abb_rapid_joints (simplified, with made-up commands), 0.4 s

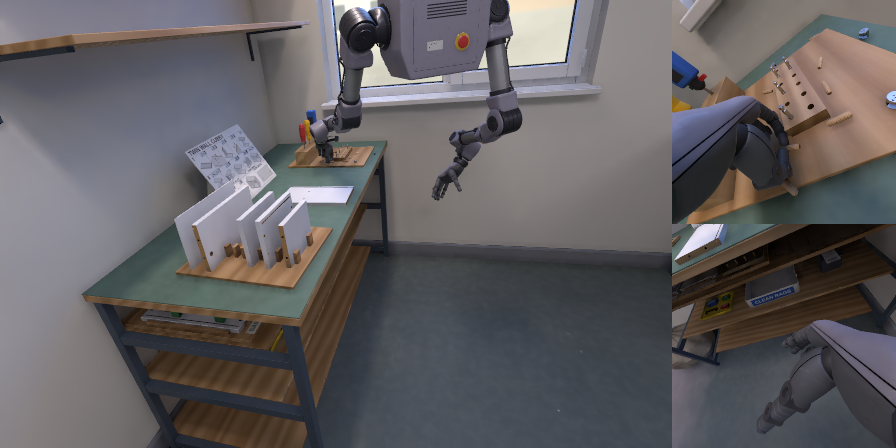R joints -21 5 90 45 -82 -26, 147 -159 737, -69 36 -63, 69 60 -41, 96, tips 15 -12 123, 26 105 124, 5 106 125, -16 106 122, -40 102 103. L joints 28 1 52 20 -47 -33, 614 236 810, 0 0 -100, -92 39 0, 0, tips 14 -38 107, 21 -53 109, 5 -44 65, -12 -42 57, -27 -38 53. Torso joints 577. Base. Camera -1157 625 1417, 86 -19 -47, -27 -96 -11
T_ROB_R: MoveAbsJ [-20.7,4.8,90.4,45.3,-82.2,-26.4], v10, fine, tool0;
T_ROB_R: g_MoveTo 96.0;
T_ROB_R: Set_thumb [15.0,-12.1,123.0];
T_ROB_R: Set_index [25.9,105.5,124.4];
T_ROB_R: Set_middle [5.0,106.4,125.3];
T_ROB_R: Set_ring [-16.1,106.2,121.7];
T_ROB_R: Set_little [-39.7,102.0,103.2];
T_ROB_L: MoveAbsJ [28.1,0.9,51.6,20.2,-46.7,-32.9], v10, fine, tool0;
T_ROB_L: g_MoveTo 0.0;
T_ROB_L: Set_thumb [14.5,-37.7,107.4];
T_ROB_L: Set_index [21.4,-52.9,109.3];
T_ROB_L: Set_middle [5.0,-43.8,64.8];
T_ROB_L: Set_ring [-11.6,-41.6,56.6];
T_ROB_L: Set_little [-27.3,-38.4,52.6];
Set_torso [576.7];
Set_base [0.0,0.0,0.0];

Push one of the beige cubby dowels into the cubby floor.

T_ROB_R: Set_thumb [15.0,-12.0,123.1];
T_ROB_R: Set_index [25.9,105.4,124.4];
T_ROB_R: Set_middle [5.0,106.3,125.3];
T_ROB_R: Set_ring [-16.1,106.2,121.8];
T_ROB_L: MoveAbsJ [26.1,0.8,60.0,18.3,-52.7,-30.1], v100, fine, tool0;
T_ROB_L: g_MoveTo 0.1;
T_ROB_L: Set_thumb [16.4,-44.5,104.6];
T_ROB_L: Set_index [20.4,-45.8,105.1];
T_ROB_L: Set_middle [5.0,-44.8,63.0];
T_ROB_L: Set_ring [-11.6,-42.1,56.0];
T_ROB_L: Set_little [-27.3,-39.3,51.8];
Set_base [-0.2,0.1,0.0];
